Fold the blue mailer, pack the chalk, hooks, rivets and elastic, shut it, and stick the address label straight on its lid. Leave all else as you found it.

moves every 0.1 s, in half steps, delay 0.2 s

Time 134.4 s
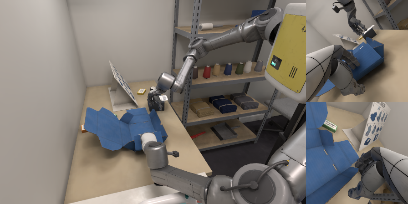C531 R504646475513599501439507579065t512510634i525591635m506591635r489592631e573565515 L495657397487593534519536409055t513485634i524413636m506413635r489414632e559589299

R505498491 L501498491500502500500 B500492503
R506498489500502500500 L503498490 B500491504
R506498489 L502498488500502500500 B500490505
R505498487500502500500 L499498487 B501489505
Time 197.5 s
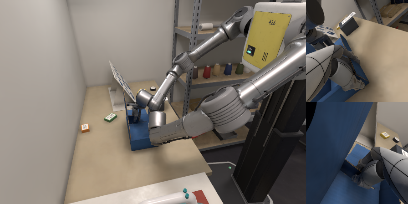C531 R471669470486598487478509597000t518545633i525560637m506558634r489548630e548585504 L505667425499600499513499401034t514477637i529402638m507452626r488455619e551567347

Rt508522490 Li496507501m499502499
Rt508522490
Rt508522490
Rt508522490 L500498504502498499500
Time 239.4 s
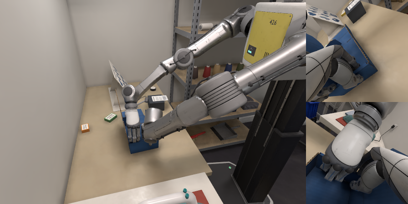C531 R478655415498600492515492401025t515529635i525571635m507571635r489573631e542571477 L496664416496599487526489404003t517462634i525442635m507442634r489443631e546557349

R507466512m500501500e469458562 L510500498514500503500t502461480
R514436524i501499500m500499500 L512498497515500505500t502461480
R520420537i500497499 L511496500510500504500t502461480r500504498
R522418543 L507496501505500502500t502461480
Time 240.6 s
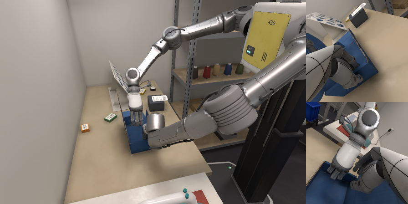C531 R481636424497600494515494401027t515529635i525572635m507573636r489573631e530549506 L497664415494600498526500403003t517461634i525442635m506441635r489442631e552563341

Re492476480 Lt501461480
Re490470476 Lt501461480
Re492470475 Lt501461480
Re493470473 Lt501461480
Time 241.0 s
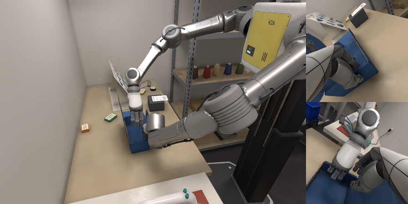C531 R481636424497600493515494401027t515529635i525572635m507573636r489573631e529545505 L497664416494600498526499403003t517461634i525442635m506441635r489442631e552563341

Re494472470 Lt501461480
Re495472467 Lt501461480
Re495470461 Lt501462480
Re497480467 Lt501462480
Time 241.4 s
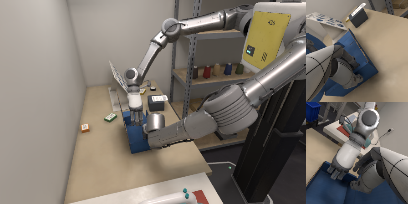C531 R481636424497600493515494401027t515529635i525572635m507573636r489573631e527537501 L497664415494600498526500403003t517461634i525442635m506441635r489442631e552563341

R503498501501500502500 Lt501462480
Lt501462481
Lt501462481
Lt501462481
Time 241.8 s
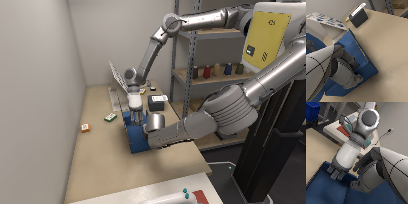C531 R481636424497600493515494401027t515529635i525572635m507573636r489573631e527531496 L497664415494600498526500403003t517461634i525442635m506441635r489442631e552563341

Rm500499500r500499500 Lt501462481
R506500510500510500500t499497500i500503500m500503500r500503500 Lt500462481
R511500521502526499500t499493500i500507500m500506500r500507500e501498539 Lt500462481
R514498529502536499500t498490500i500509500m500509500r500510500e500500554 Lt500462481
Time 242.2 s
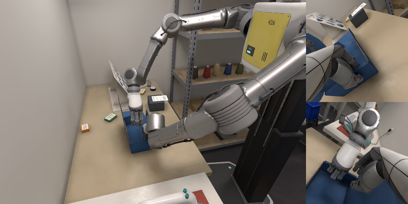C531 R481636424497600494515494401027t515529635i525572635m507573636r489573631e527531496 L497664416494600498526500403003t517461634i525442635m506441635r489442631e552563341

R516498533502538499500t498490500i500510500m500510500r500510500 Lt500462481
R515500531502538499500t498490499i500510500m500511499r500510500 Lt500462481
R514500529501538497500t499491499i500509500m500509499r500508500 Lt500462481
R514500529501536497500r500505500 L505498491500502500500t500462481
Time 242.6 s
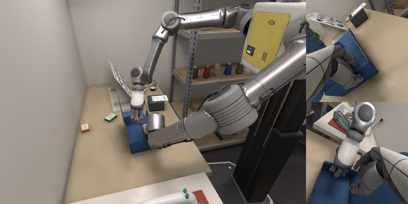C531 R483636429496600496495496400043t514521635i525581636m507580636r489582632e527529508 L497664415494600498526500403003t517461634i525442635m506441635r489442631e552563341

R514500529502536499500 L509498481500504500500t500462481
R516500528504538498500 L511496474501506502500t500462481
R516500528504538498500 L512496471500508500500t500462481
R514500529502538499500 L514498471500508500500t500462481
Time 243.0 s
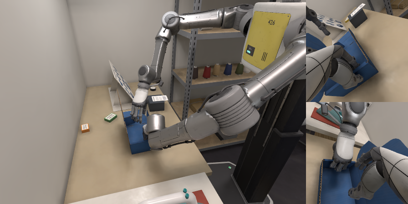C531 R486636436497600499463498407064t512511634i525591636m507591635r489591632e529531520 L498664414494600498524500403003t517461634i525442635m506441635r489442631e553563340

R514502529502536499500 L512500471500506500500t500462481
R514502529502536499500 L510498472500506500500t500462481e515512485
R513502527502538499500 L510498472500508500500t499462481e515512485
R515504526504538498500 L512498471500508500500t499462481e514508486
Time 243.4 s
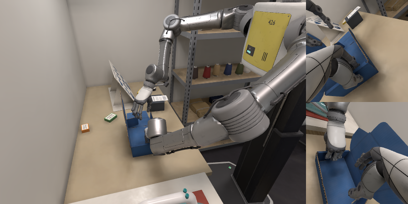C531 R489637443499600501438500422064t512511634i525591636m507591635r489591632e533536529 L500664407493600499519500402003t517461634i525442635m506441635r489442631e556563335

R514504524504536498500 L512498471500506500500t499462481e512506487
R514504524504536498500 L513498473500506500500t499462481
R515504526504538498500 L512498471500506500500t499462481
R514504524504538498500 L509498479500506500500t499462481
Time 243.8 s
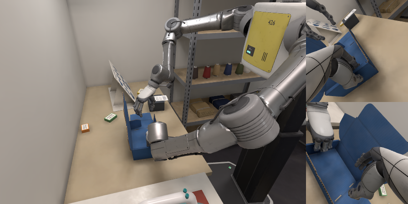C531 R491638449500600503418502443064t512511634i525591636m507591635r489591632e535540534 L502664401493600499514500401003t517461634i525442636m506441635r489442631e559564330

R514506524504536498500 Lt499462481
R514508524502536499500 Lt499462481
R514508523504538498500 Lt499462481
R514508523504538498500 Lt499462481
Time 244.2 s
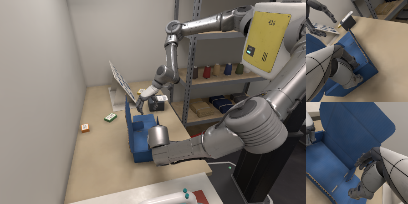C531 R494639454503600505405504469064t512511634i525591636m507591635r489591632e537545536 L503664397493600500510500400003t517461634i525442636m506441635r489442631e561565327

R514506523504538498500 Lt499462481
R515508522504538498500e499514487 Lt499462481
R515508520504536498500 Lt499462481
R515508520504536498500 Lt498462481
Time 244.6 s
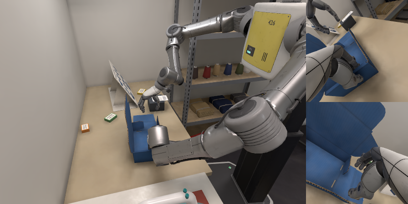C531 R497641460506600505400506499064t512511634i525591636m507591635r489591632e538549536 L503664397493600499510500400003t517461634i525442636m506441635r489442631e561565328

R515508522504538498500 Lt498462481
R515508522504538498500 Lt498462481
R514508523504538498500e498514486 Lt498462481
R513508521503538497500 Lt498462481
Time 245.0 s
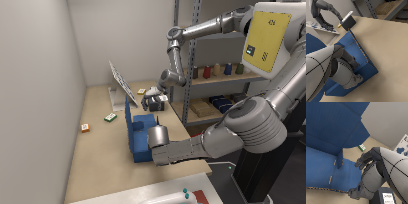C531 R500643464508600505404507528064t512511634i525591636m507591635r489591632e539553534 L503664397493600499510500400003t517461634i525442635m506441635r489442631e561565328

R513508521503536497500 Lt498462481
R515508522504536498500 Lt498462481
R515508522504538498500 Lt498462481
R514508523504538498500e497506486 Lt498462481
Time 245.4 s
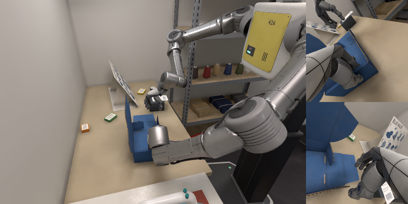C531 R502645469512599504416508554064t512511634i525591636m507591635r489591632e540557533 L503664397493600499510500400003t517461634i525442636m506441635r489442631e561565328

R514508523504538498500e494500485 Lt498462481
R511504515502526499500 Lt498462481m500508496
R506502508502510499500 Lt498462481
Lt498462481
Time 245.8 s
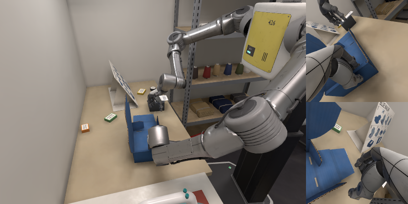C531 R505647474513599502436507576064t512511634i525591636m507591635r489591632e540559531 L503664397493600499510500400003t517461634i525442636m506441635r489442631e561565328

Lt497462481
R502498499500500500500 Lt497462481
Lt497462481
R502498499 Lt497462481
R501498497 Lt497462481
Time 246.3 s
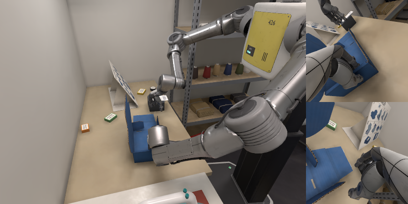C531 R506648475514599502439507579064t512511634i525591636m507591635r489591632e540560531 L503664397493600499510500401003t517461634i525442636m506441635r489442631e561565328

Lt497462481
Lt497462481
Lt497462481
Lt497462481
Lt497462481
R501498502 Lt497462481m500507497 B500501500
R500498504 L500498504t497463481 B499502500
R499498507 L499498509t497463481 B498504500
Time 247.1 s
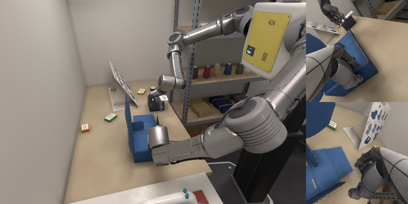C531 R505647474514599502439507579064t512511634i525591636m507591635r489591632e540560530 L503664397493600499510500400003t517461634i525442636m506441635r489442631e561565328

R497498510 L498496512t497463481 B498505500
R496498512 L496496512t497463481 B498506500
R493498516 L495498515t496463481 B497508500
R493498520 L495498519t496463481 B496510499
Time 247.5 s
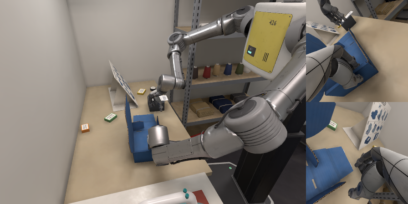C531 R505647475514599502439507579064t512511634i525591636m507591635r489591632e541560530 L503664397493600499510500400003t517461634i525442636m506441635r489442631e561565327

R493498520 L493498520t496463481 B496511499
R491498521 L492498523t496463481i495523488 B495511500
R490498523 L492498523t496463481 B495512500
R489498526 L491496525t496463481 B495513500
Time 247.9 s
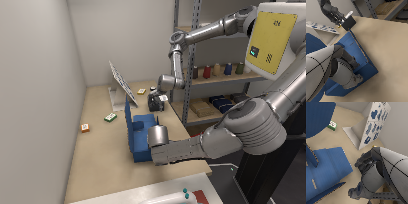C531 R505648475514599502439507579064t512511634i525591636m507591635r489591632e544559529 L503664397493600499510500400003t517461634i525442636m506441635r489442631e560565327

R489498526e500488511 L489498526t496463481 B495514500
R489498526 L489498526t496463481 B494515500
R488496529 L490496528t496463481 B494515499
R490498528 L490496528498498501500t496463481 B494515499
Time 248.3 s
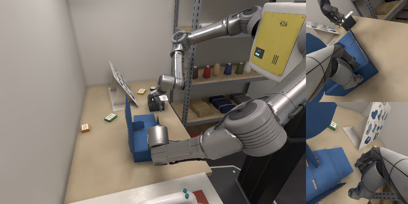C531 R505648475514599502439507579064t512511634i525591636m507591635r489591632e547557527 L503664397493600499510500400003t517461634i525442635m506441635r489442631e560566326

R490498528 L489498531t496463481 B494515500
R488498529 L488498529t496463481 B494515500
R488498529 L489496526t496463481 B494515500
R489498526 L489498526t496463481 B494514500
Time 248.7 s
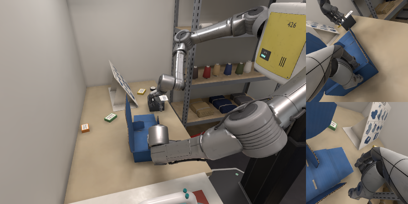C531 R505648475514599502440507579064t512511634i525591636m507591635r489591632e552555524 L503664397494600499510499401003t517461634i525442635m506441635r489442631e560566326

R488496524 L491498525t496463481r500506497 B495513499
R490498523 L492498523t496463481 B495513499
R490500523e499492503 L492498523t496463481 B495512500
R493498520 L493498520t496463481r500505498 B495511500
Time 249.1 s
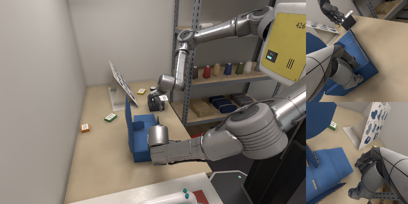C531 R505647475514599502440507579064t512511634i525591636m507591635r489591632e556554521 L503664397494600499510499401003t517461634i525442635m506441635r489442631e561567326

R492496518 L494496518t496463481 B496510500
R493498516 L495496515t496463481 B497509500
R495498513 L495498513t496463481 B497507500
R497498510 L496498512t496463481 B498506500
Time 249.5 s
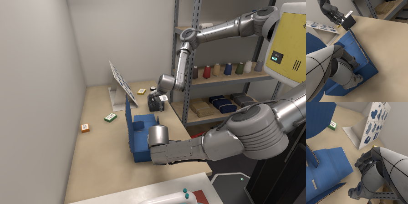C531 R505648475514599502440507579064t512511634i525591636m507591635r489591632e559552518 L503664397494600499510499401003t517461634i525442635m506441635r488442631e562568326

R499498509 L499496509t495463481 B498505500
R500498506 L500498504t495463481 B499503500
L501498502t495463481
Lt495463481
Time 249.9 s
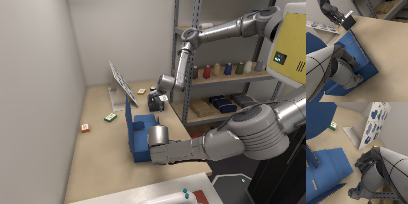C531 R505648474514599502440507579064t512511634i525591636m507591635r489591632e561552516 L503664397493600499510499401003t517461634i525442635m506441635r488442631e563569326

R500498500 Lt495463481
Lt495463481
Lt495463481
Lt495463481
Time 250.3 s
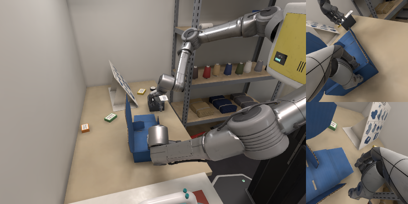C531 R505648475514599502440507579064t512511634i525591636m507591635r489591632e561552516 L503664397493600499510499401003t517461634i525442635m506441635r488442631e563569326

Lt495463481
Lt495463481
Lt495463481
Lt495463481
Lt495463481
R506512498 Lt495463481
R510536498500502500500 Lt495463481
R514552497 Lt495463481
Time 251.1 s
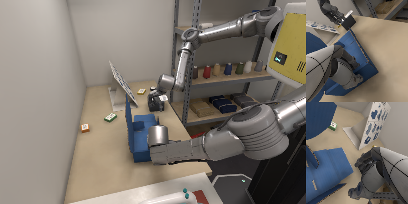C531 R505648475514599502440507579064t512511634i525591636m507591635r489591632e561552516 L503664397493600499510499401003t517461634i525442635m506441635r488442631e563569326

R516556496500502500500 L504502498t495463481
R509544496 L504504498t495463481
R501530497e497518482 L504504498t495463481
R496522500 L504506498t495463481
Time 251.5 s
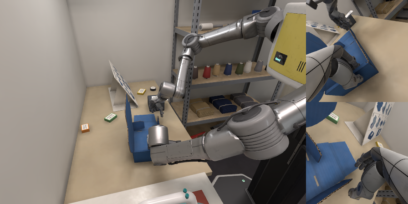C531 R508659474515599502441507580064t512511634i525591636m507591635r489591632e562559514 L503664397493600499510499401003t517461634i525442635m506441635r488442631e563569326

R496520500 Lt495463482
R482514503501502502500 L504506498500506500500t495463482
R463506509501504502500 L504506498500512500500t495463482
R449498502501508502500 L503504497500516500500t495463482
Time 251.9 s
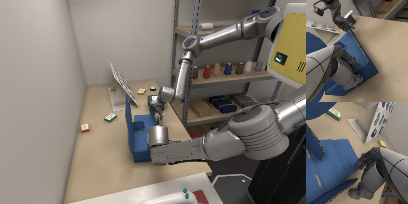C531 R506665474514599502441507580064t512511634i525591636m507591635r489591632e562563511 L503664397493600499510499400003t517461634i525442635m506441635r488442631e563569326

R446496490502516504500 L503504497500518500500t495463481
R454496473502520506500e477512434 L503506497500520500500t495463482
R464494459502520506500t500502501 L506506498499522498500t494464482i494526487r500501500
R478494446502520506500 L507506497497516499500t494463482i495526487m500505497r500502500
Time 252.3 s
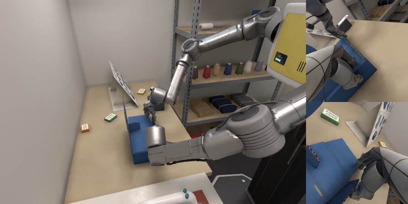C531 R496665474513599501447506584066t512510634i525591636m507591635r489591632e559565504 L503664397493600500500500400003t517461634i525440636m506443635r488445630e563570329

R495496441504520505500 L508506499498510501500t494463482m500504498
R511496442504520505500 Lt494463481m500503498
R525496444503520503500 Lt494463482i495528486r500502499
R536498451503516501500t500498499 L507506501499500498500t494463482i496529486
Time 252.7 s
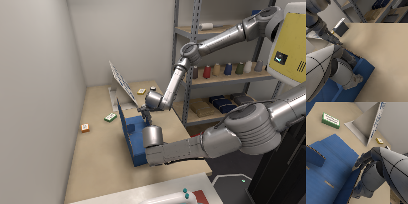C531 R491665463510600501461503592063t512513635i525591636m507591635r489591632e556568491 L502664396493600500492500400004t517461634i524438636m507444634r488448629e563571332

R546498460500510500500t500497499e498506484 L508504503499492498500t494463482m500502499
R524496484i499497500 L510502503498488501500t494463482i495528486
R481490512502496499500t500497500i498496500m500499501 L508502503498488501500t494463482i495529485m500503499
R460480534501488497500i498495500 L508502503500486500500t494463482
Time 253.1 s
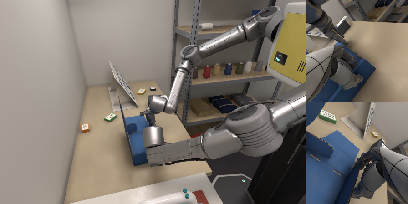C531 R499664455508600501470502595065t512512634i526594635m506592635r489591632e556570486 L502664396493600500498500400004t517461634i524439636m507443634r488449629e563571330

R460470549499486498500 L507500501500484500500t494464482i494528486
R466460555499484498500 L508500499500490500500t494464482
R476456553498484496500t500502500i500501500 Lt494464482i494527486r501503499
R485466537498490496500t500503500i500502500 Lt494463482
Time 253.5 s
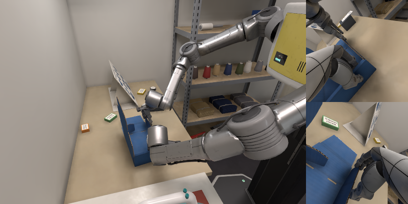C531 R491660463509600502462502592066t512508634i524589635m506591636r489591632e555567489 L503664397493600499510500401004t517461634i526439636m507443635r488447629e563569327

R495482515i501502500 Lt494463482
R501494502m500500499 Lt494463482i494526487r500505498
Lt494463482r500506497
Lt494464482
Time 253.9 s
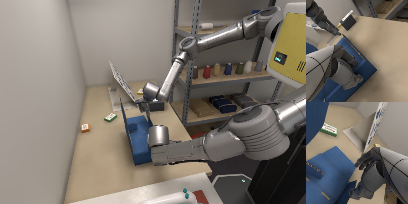C531 R488655469511599501456504590064t512511634i525591635m506591636r489591632e555561497 L503664397493600499511500401004t517461634i526440636m507442635r489446630e563569326

R504498505500490500500e497490503 Lt495464482
R504494516499474498500e504484526 Lt495464482m500503499
R505492524498466496500e509484537 Lt495463482
R507494527498466496500e509482537 Lt495464482
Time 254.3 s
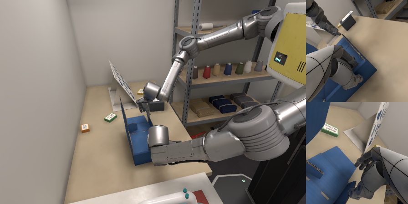C531 R488654470511599502450504587064t512511634i525591635m506591635r489591632e554560497 L503664397493600499510500401004t517461634i525440636m507442635r489447630e563569326

R515504526497470497500 Lt495464482
R530520526497474499500 Lt495464482
R528532521499484498500 L504502498t495464482m499503499r500506497
R510534509500494500500 L501506497t495464482
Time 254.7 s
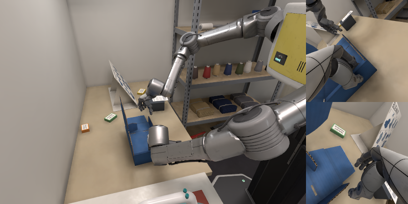C531 R490655476513599504431506572064t512511634i525591635m506591635r489591632e557556507 L503664397493600499510500401004t517461634i525440636m507442635r489446630e563569326

R497534499 L501512497499500498500t495464482
R492534497 L503514497t495464482
R488524496 L503516497500508500500t495464482
R480508498 L503516497500520500500t495464483r500506497
